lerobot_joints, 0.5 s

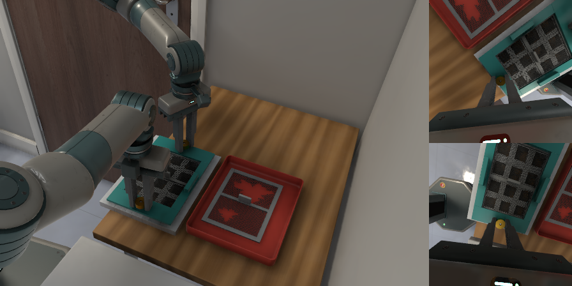R joints 64 -2 -101 85 -115 79 0, 477 136 796, 0 0 -100, 100 2 0, 25. L joints 32 52 -52 106 56 -87 9, 505 357 796, 0 0 -100, -55 -83 0, 25. Torso joints 810. Base. Camera 761 -406 1515, -17 73 -66, 96 27 6
{"right_j1.pos": 64.5, "right_j2.pos": -1.8, "right_j3.pos": -100.9, "right_j4.pos": 84.8, "right_j5.pos": -115.2, "right_j6.pos": 78.7, "right_j7.pos": 0.2, "right_grip.pos": 20, "left_j1.pos": 31.8, "left_j2.pos": 52.2, "left_j3.pos": -52.1, "left_j4.pos": 105.6, "left_j5.pos": 55.7, "left_j6.pos": -86.6, "left_j7.pos": 9.3, "left_grip.pos": 20, "t1.pos": 810.1, "forward.pos": 0.0, "left.pos": 0.0, "turn_left.pos": 0.0}

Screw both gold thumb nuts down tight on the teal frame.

{"right_j1.pos": 56.5, "right_j2.pos": -1.0, "right_j3.pos": -90.3, "right_j4.pos": 84.9, "right_j5.pos": -123.5, "right_j6.pos": 87.4, "right_j7.pos": 67.7, "right_grip.pos": 13, "left_j1.pos": 39.4, "left_j2.pos": 55.2, "left_j3.pos": -63.5, "left_j4.pos": 105.3, "left_j5.pos": 59.4, "left_j6.pos": -80.6, "left_j7.pos": -59.8, "left_grip.pos": 13, "t1.pos": 810.1, "forward.pos": 0.0, "left.pos": -0.1, "turn_left.pos": 0.0}
